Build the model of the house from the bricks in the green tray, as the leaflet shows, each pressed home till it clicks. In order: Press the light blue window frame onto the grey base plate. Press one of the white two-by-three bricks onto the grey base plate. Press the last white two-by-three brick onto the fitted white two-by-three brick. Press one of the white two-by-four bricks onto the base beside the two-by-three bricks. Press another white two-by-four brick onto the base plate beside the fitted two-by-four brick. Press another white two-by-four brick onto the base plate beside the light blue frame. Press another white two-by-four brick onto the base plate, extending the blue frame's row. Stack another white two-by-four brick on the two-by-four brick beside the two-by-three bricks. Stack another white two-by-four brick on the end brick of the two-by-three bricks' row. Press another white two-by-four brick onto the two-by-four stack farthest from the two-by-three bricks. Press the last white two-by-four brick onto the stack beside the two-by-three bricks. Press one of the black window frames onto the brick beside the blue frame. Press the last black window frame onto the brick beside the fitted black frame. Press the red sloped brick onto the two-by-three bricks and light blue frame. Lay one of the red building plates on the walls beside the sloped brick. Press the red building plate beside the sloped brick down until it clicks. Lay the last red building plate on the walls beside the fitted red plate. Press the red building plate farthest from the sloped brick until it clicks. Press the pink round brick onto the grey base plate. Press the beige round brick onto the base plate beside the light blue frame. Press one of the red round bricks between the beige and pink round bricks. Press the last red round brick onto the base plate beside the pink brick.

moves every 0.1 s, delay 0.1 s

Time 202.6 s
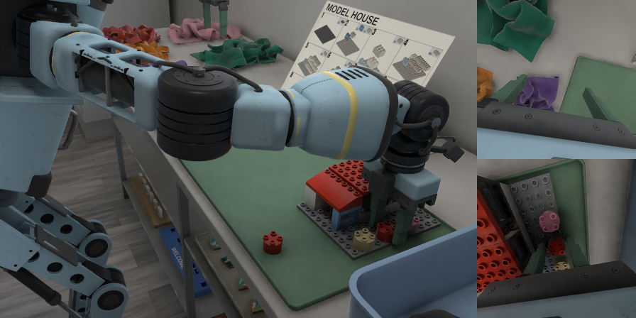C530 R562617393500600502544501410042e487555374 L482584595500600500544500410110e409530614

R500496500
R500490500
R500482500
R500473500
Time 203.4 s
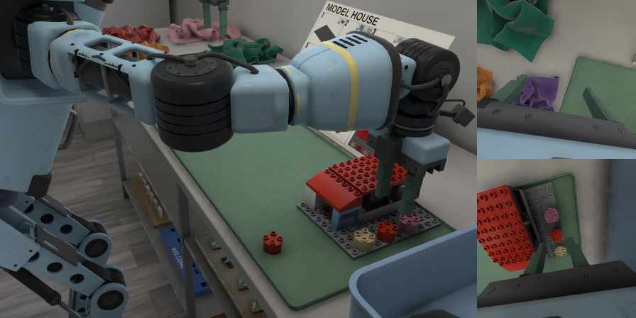C530 R561599393500600502544501410042e487551374 L482584595500600500544500410110e408530614

R501487501e502493502
R501495500
hold
hold
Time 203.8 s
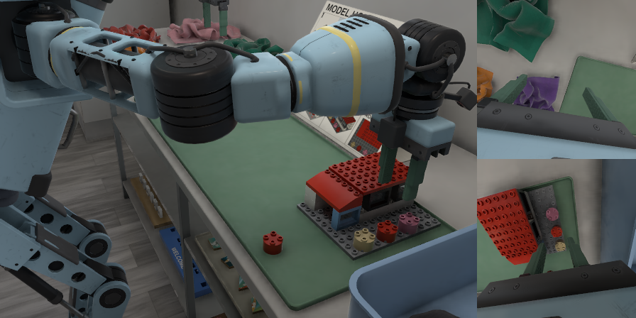C530 R562595393500600502544502410042e488549374 L482584595500600500544500410110e408530614

R500500500
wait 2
B500499500
B500497500
B500495500
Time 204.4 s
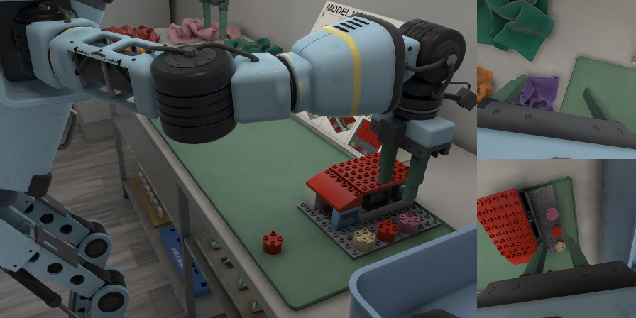C530 R562595393500600502544501410042e488549374 L482584594500600500544500410110e409530613

B500494500
B500494500
B500493500
B500492500
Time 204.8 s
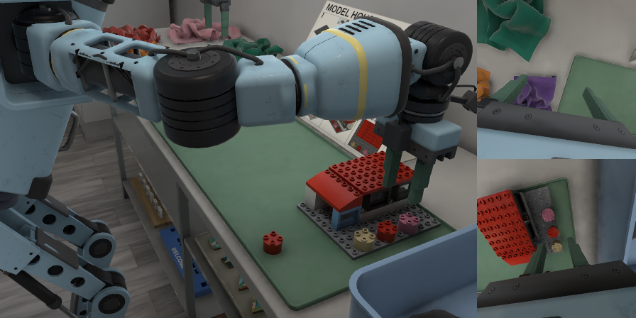C530 R563595390500600502544502410042e489549371 L484584592500600500544500410110e410530611

B500492500
B500491500
B500490500
B500490500
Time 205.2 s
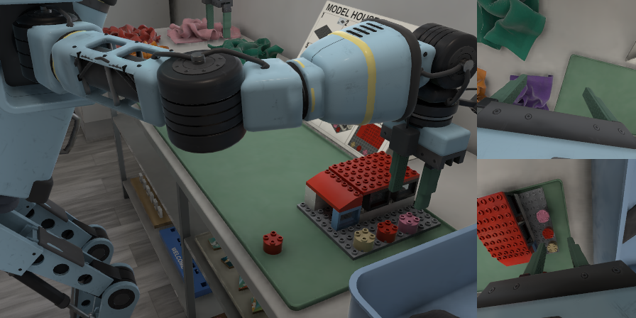C530 R565595387500600502544502410042e491549367 L485584588500600500544500410110e412530607

B500490500
B500489500
B500489500
B500490500
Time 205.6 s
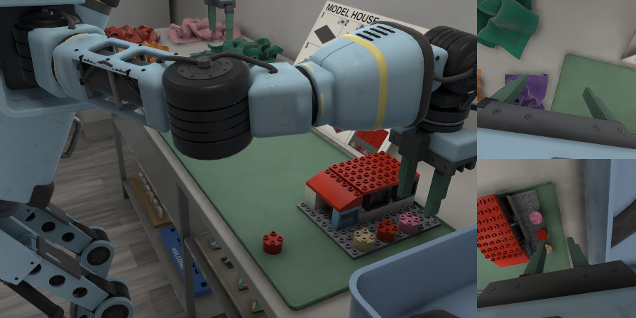C530 R567595382500600502544502410042e493549363 L487584584500600500544500410110e414530603

B500490500
B500491500
B500491500
B500492500
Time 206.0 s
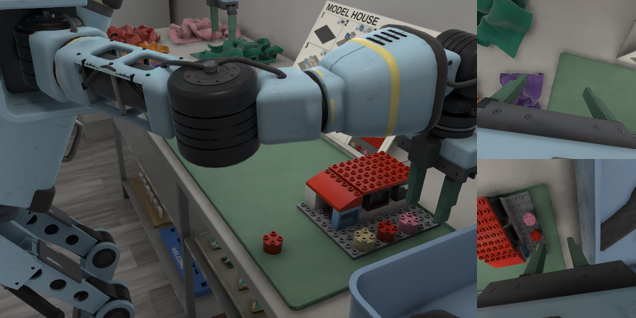C530 R568595379500600502544502410042e494549360 L489584581500600500544500410110e415530600

B500492500
B500493500
B500494500
B500496500
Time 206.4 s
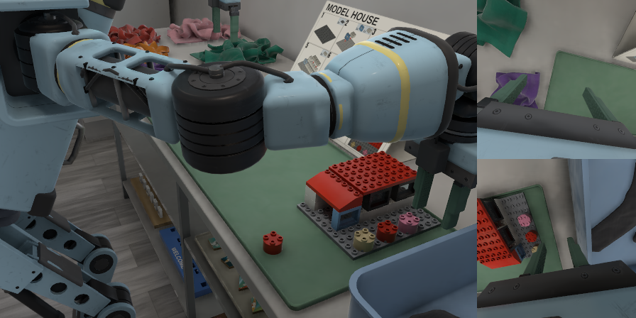C530 R570595376500600502544502410042e496549357 L491584577500600500544500410110e417530596

B500497500
B500498500
hold
hold
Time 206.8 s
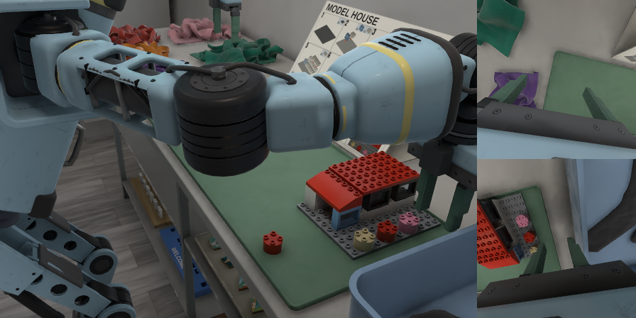C530 R570595375500600502544502410042e496549356 L491584577500600500544500410110e417530596

B500499500
B500497500
B500496500
B500496500
B500496500
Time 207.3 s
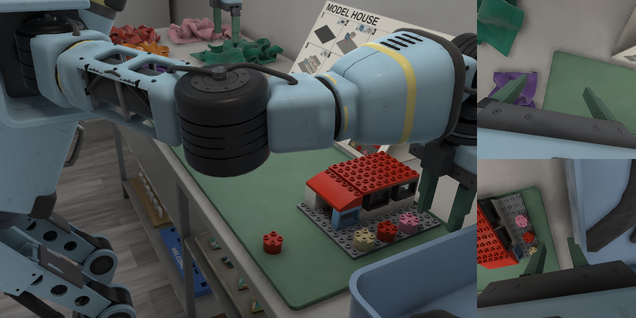C530 R571595374500600502544502410042e497549355 L492584575500600500544500410110e418530594

B500496500
B500495500
B500495500
B500495500
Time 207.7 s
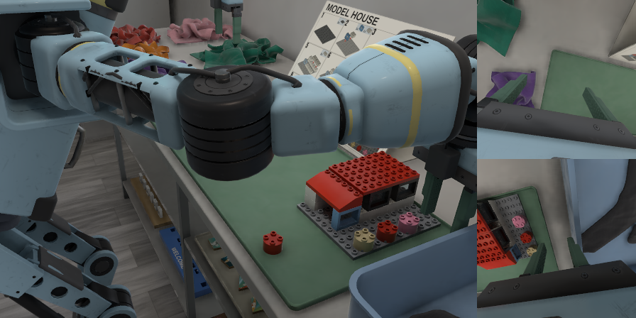C530 R572595373500600502544502410042e497549353 L492584574500600500544500410110e418530593

B500496500
B500497500
B500498500
hold
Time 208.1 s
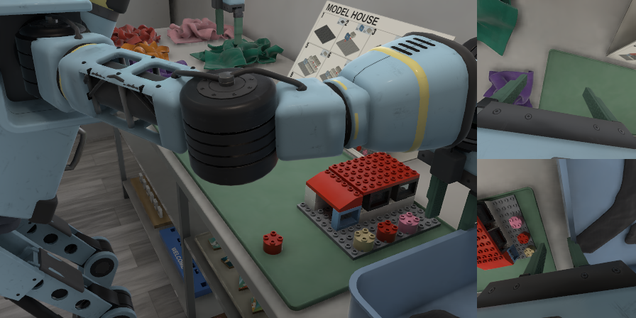C530 R572595371500600502544502410042e498549352 L493584572500600500544500410110e419530591

hold
hold
R495501502500499500504
R487502504
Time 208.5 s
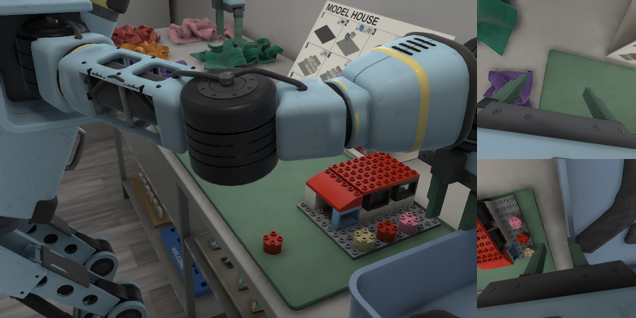C530 R572596371500600502545502410042e498549351 L493584572500600500544500410110e419530591

R475503507500498500500
R465505509500497500500
R457506512500495500500
R451507515501495500500
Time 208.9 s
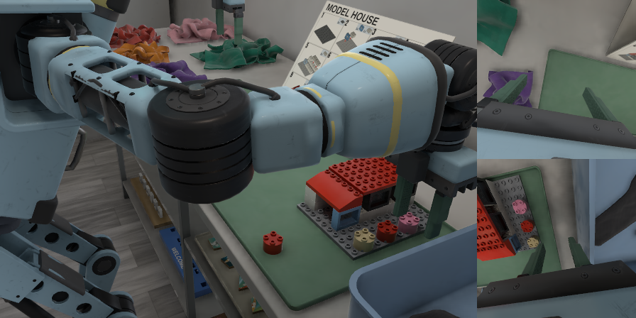C530 R558598375500600501549501413046e488549342 L493584572500600500544500410110e419530591

R449507515501495500500
R448507515501495500500
R448507515500495501500
R449508515500495501500
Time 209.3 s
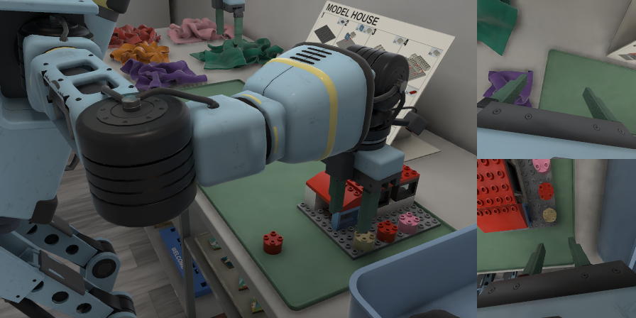C530 R535601382501600501555501417046e475548333 L493584572500600500544500410110e419530591

R454510514501495500500
R460511512501496500500
R469512509500497501500
R478513507500498501500
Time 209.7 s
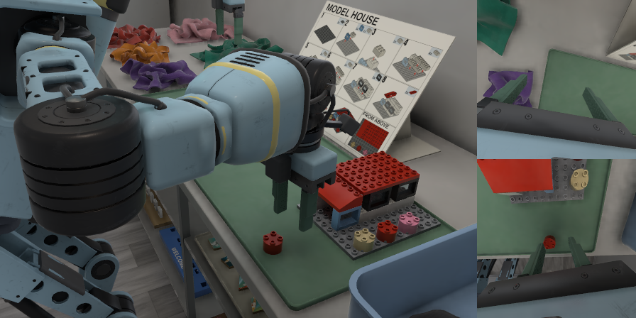C530 R518606387501600501560500420046e467547329 L493584572500600500544500410110e419530591

R488512504e495502497
R494509501e498504499
R498504500500499500500
R500501500
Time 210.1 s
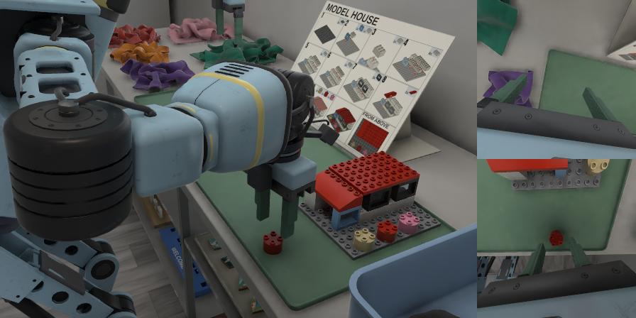C530 R514609388500600501561501420046e466547328 L493584572500600500544500410110e419530591

hold
hold
hold
R500505500500501500500
R500510501
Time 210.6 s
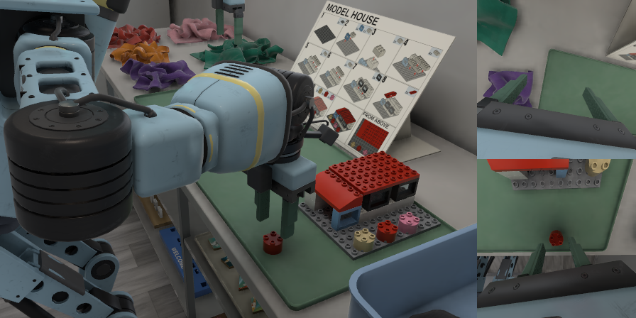C530 R515610388501600501561501421046e466547328 L493584572500600500544500410110e419530591

R500515501
R500518501501500500500
R499516500
R499512500
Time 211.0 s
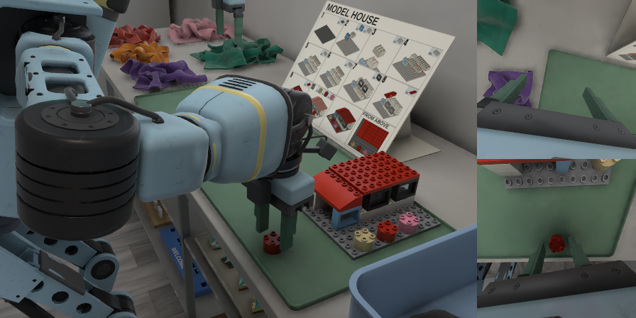C530 R514617388500600502560501420046e467548329 L493584572500600500544500410110e419530591

hold
R500502500
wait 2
R500500500500501500460
R500500500500501500460
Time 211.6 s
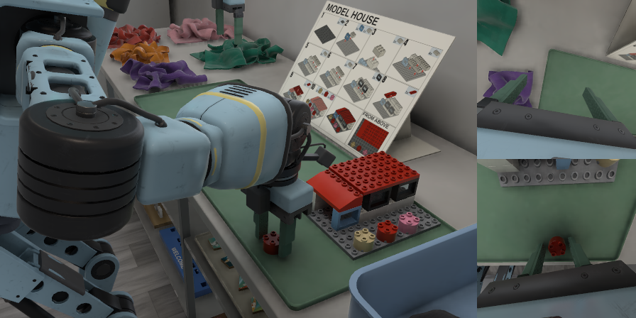C530 R514619388500600502560501420046e467548329 L493584572500600500544500410110e419530591

R500500500500500500460
hold
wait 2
R500499500
R501494500
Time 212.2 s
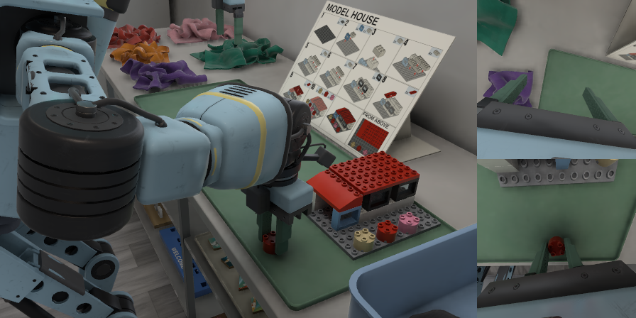C530 R514619388500600502560501420030e467548329 L493584572500600500544500410110e419530591

R501487500
R502476501
R507466501
R517461504500501500500
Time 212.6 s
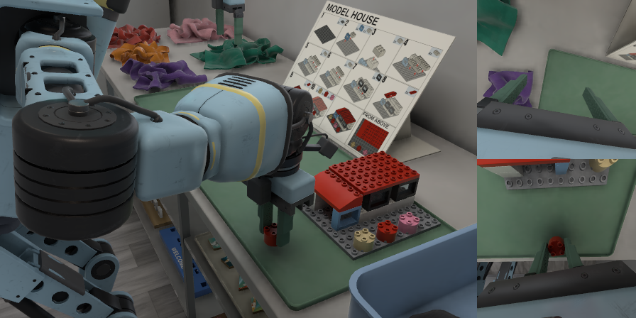C530 R515611388501600502560501420030e466547329 L493584572500600500544500410110e419530591

R529462507499503500500
R540473509499503500500
R547485511500504500500
R551493512500504500500
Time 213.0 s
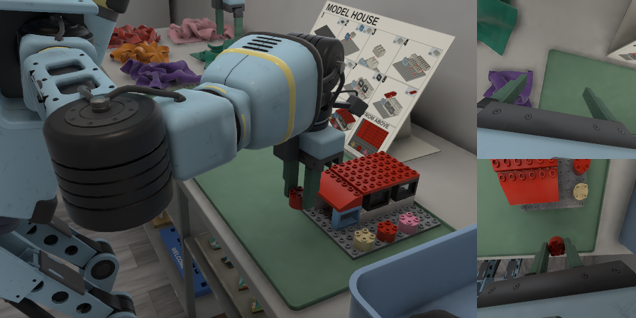C530 R526598391500600501558501418030e475548333 L493584572500600500544500410110e419530591

R552497512500504500500
R552499512499504499500e535502529
R552499511499504499500e533499531
R552499511500504499500e531499533
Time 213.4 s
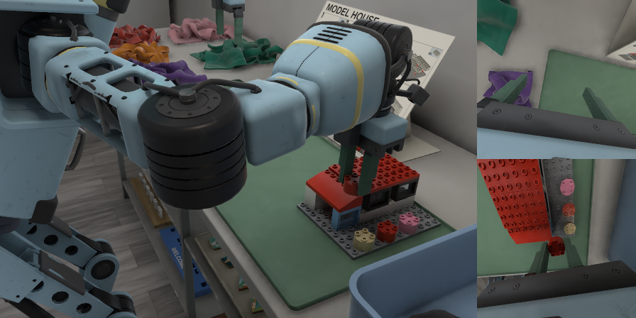C530 R551595397500600502552502415030e495549348 L493584572500600500544500410110e419529591

R551501511500504499500
R551507511499504499500
R547515510499503499500
R536526508499502499500
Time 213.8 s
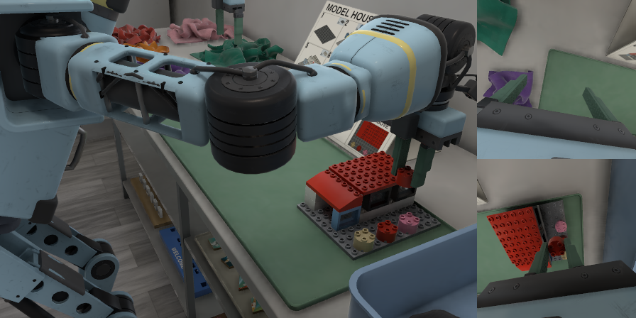C530 R573597402499600502547502412030e508551366 L493584572500600500544500410110e419530591

R525532505499502499500
R514531501
R507526500
R503519500
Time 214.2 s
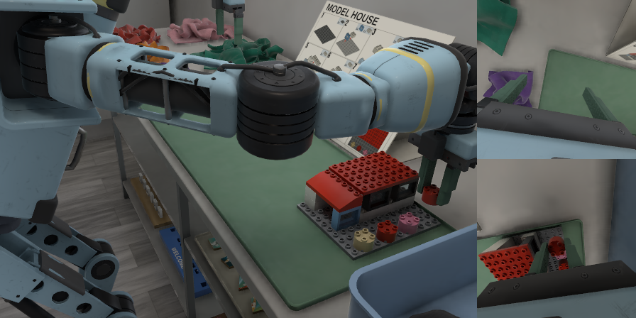C530 R583609404500600501545501411030e512555374 L493584572500600500544500410110e419530591

R501511500
R500505499
hold
hold
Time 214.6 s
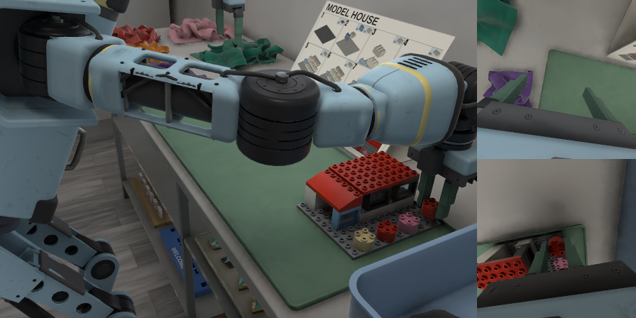C530 R583613404500600501545501411030e512557374 L493584572500600500544500410110e419530591

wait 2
R500504500501500500500
R499507500
R499508500e499500498
R500507501
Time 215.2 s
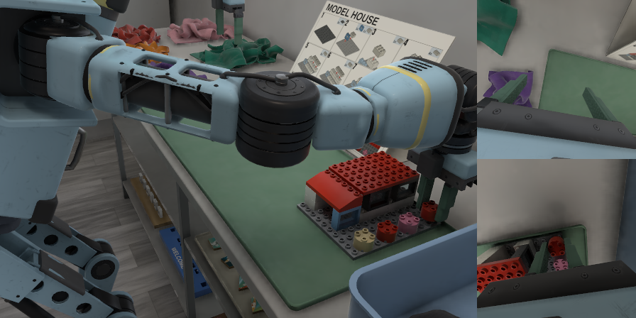C530 R583615403500600502545502411030e512557374 L493584572500600500544500410110e419530591

R500503502
R499502503
R499501500
R499501498
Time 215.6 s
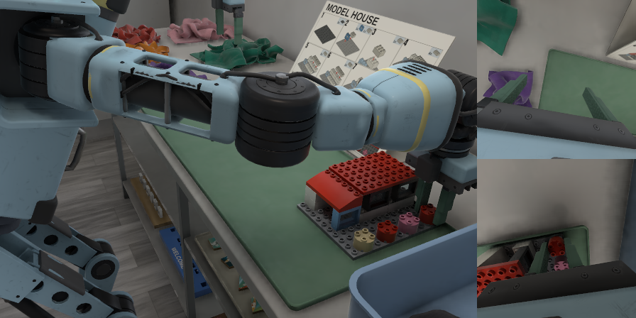C530 R583616404501600502545501411030e512557374 L493584572500600500544500410110e419530591

R500504499
R500507500
R500509500
R500511500
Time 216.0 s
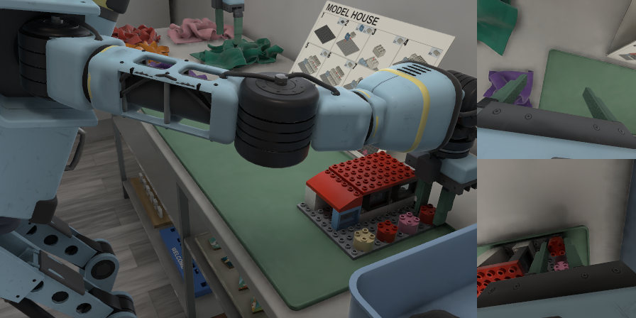C530 R583617404501600502545502410030e512558374 L493584572500600500544500410110e419530591

hold
hold
R500506500
R500503500
R500502500
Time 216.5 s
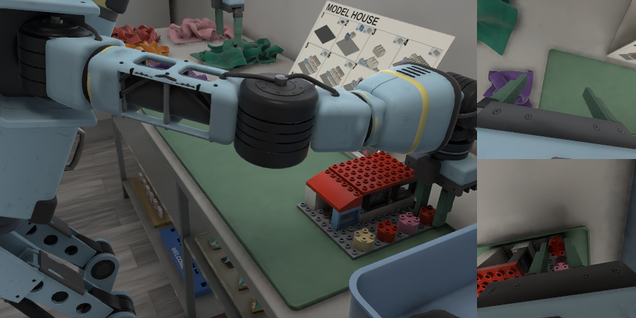C530 R583617404501600502545502410030e512558374 L493584572500600500544500410110e419530591

R500502500500500500500
hold
hold
R500501500500500500512
R500499500
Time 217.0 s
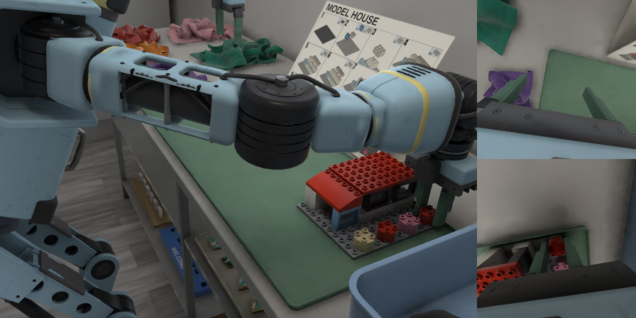C530 R583617404501600502545502410032e512558374 L493584572500600500544500410110e419530591

R500495500
R500489499
R497478494
R494469487
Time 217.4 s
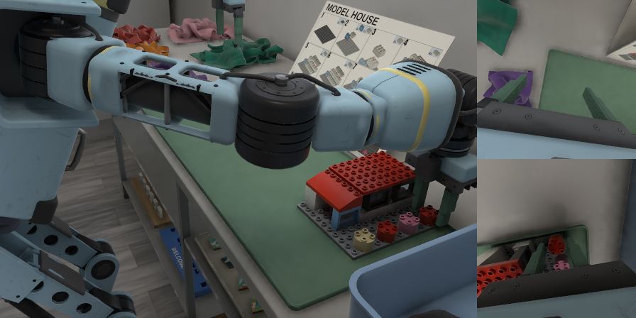C530 R583614403501600502545502411042e511556372 L493584572500600500544500410110e419530591

R488467476
R482468468499500501500
R479470462e480486467
R479472461
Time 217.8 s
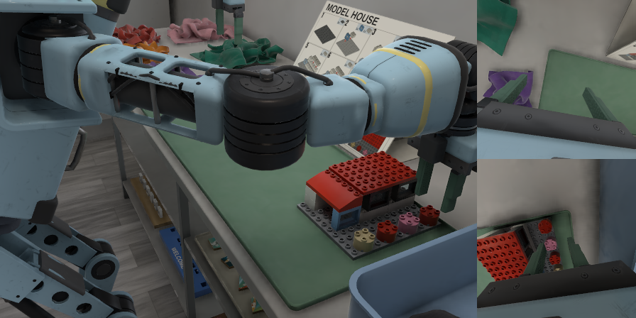C530 R577599392501600501545501411042e505550360 L493584572500600500544500410110e419530591

R478474460
R479475461
R481478463
R482482467499501501500
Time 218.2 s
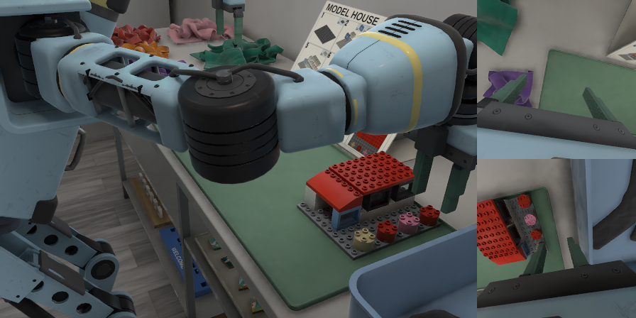C530 R567588375501600501545501411042e495547348 L493584572500600500544500410110e419530591

R485489473
R488496479
R493502486
R497505493
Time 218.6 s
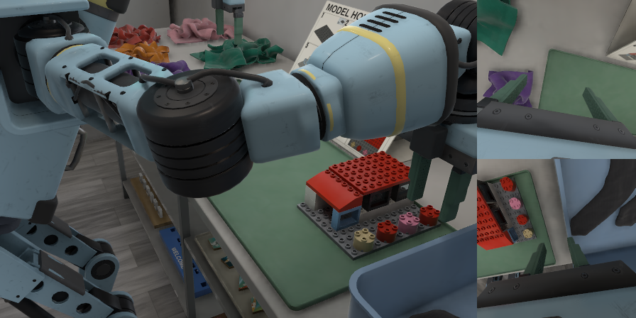C530 R561584364500600501544500410042e489547342 L493584572500600500544500410110e419530591

R499505498
hold
hold
hold
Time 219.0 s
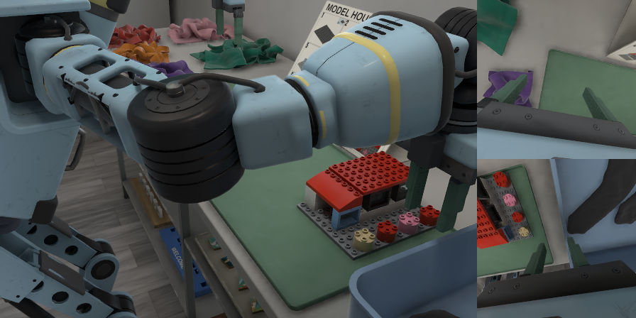C530 R560586363500600500544501410042e489547342 L493584572500600500544500410110e419530591

hold
hold
hold
hold
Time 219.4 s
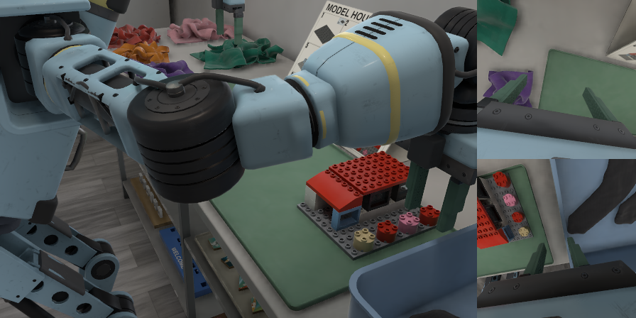C530 R560586363500600500544500410042e489547342 L493584572500600500544500410110e419530591

hold
hold
hold
hold
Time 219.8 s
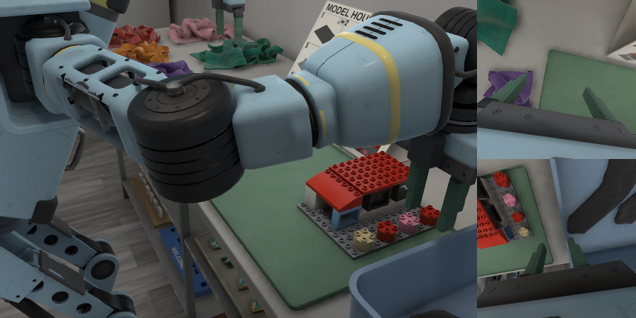C530 R561586363500600500544500410042e489547342 L493584572500600500544500410110e419530591

done
